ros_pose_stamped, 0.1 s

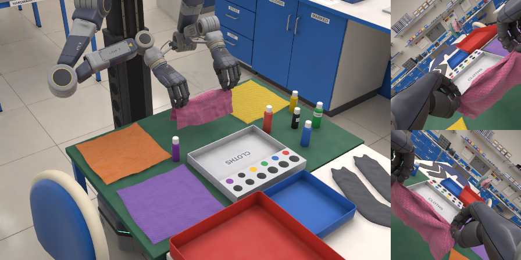R 393 -71 161, 25 5 -97, 96 13 26, 0, tips 16 46 121, 21 59 125, 4 62 124, -13 58 122, -28 60 109. L 395 119 161, 25 -6 -97, -95 15 -26, 0, tips 15 -47 120, 21 -60 125, 4 -61 124, -12 -58 122, -28 -60 109. Base. Camera 1476 -794 958, -66 48 -57, 58 81 0
right_pose: {position: {x: 0.3930, y: -0.0705, z: 0.1614}, orientation: {x: 0.651, y: 0.748, z: 0.102, w: 0.078}}
right_gripper: {position: 0.0000}
right_thumb: {thumb_x: 0.0155, thumb_y: 0.0460, thumb_z: 0.1207}
right_index: {index_x: 0.0207, index_y: 0.0595, index_z: 0.1246}
right_middle: {middle_x: 0.0037, middle_y: 0.0625, middle_z: 0.1239}
right_ring: {ring_x: -0.0126, ring_y: 0.0578, ring_z: 0.1217}
right_little: {little_x: -0.0280, little_y: 0.0597, little_z: 0.1094}
left_pose: {position: {x: 0.3948, y: 0.1185, z: 0.1608}, orientation: {x: -0.643, y: 0.755, z: -0.105, w: 0.076}}
left_gripper: {position: 0.0000}
left_thumb: {thumb_x: 0.0155, thumb_y: -0.0465, thumb_z: 0.1202}
left_index: {index_x: 0.0211, index_y: -0.0602, index_z: 0.1246}
left_middle: {middle_x: 0.0038, middle_y: -0.0610, middle_z: 0.1236}
left_ring: {ring_x: -0.0123, ring_y: -0.0579, ring_z: 0.1216}
left_little: {little_x: -0.0280, little_y: -0.0596, little_z: 0.1092}
base: {forward: 0.0000, left: 0.0000, turn_left: 0.000}

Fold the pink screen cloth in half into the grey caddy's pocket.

right_pose: {position: {x: 0.3932, y: -0.0703, z: 0.1618}, orientation: {x: 0.651, y: 0.748, z: 0.104, w: 0.079}}
right_thumb: {thumb_x: 0.0162, thumb_y: 0.0488, thumb_z: 0.1198}
right_index: {index_x: 0.0204, index_y: 0.0536, index_z: 0.1226}
right_middle: {middle_x: 0.0037, middle_y: 0.0622, middle_z: 0.1238}
right_ring: {ring_x: -0.0126, ring_y: 0.0577, ring_z: 0.1217}
right_little: {little_x: -0.0280, little_y: 0.0596, little_z: 0.1094}
left_pose: {position: {x: 0.3955, y: 0.1183, z: 0.1615}, orientation: {x: -0.643, y: 0.755, z: -0.106, w: 0.077}}
left_thumb: {thumb_x: 0.0159, thumb_y: -0.0489, thumb_z: 0.1193}
left_index: {index_x: 0.0207, index_y: -0.0544, index_z: 0.1226}
left_middle: {middle_x: 0.0038, middle_y: -0.0605, middle_z: 0.1234}
left_little: {little_x: -0.0279, little_y: -0.0595, little_z: 0.1093}
base: {forward: -0.0001, left: 0.0000, turn_left: 0.000}
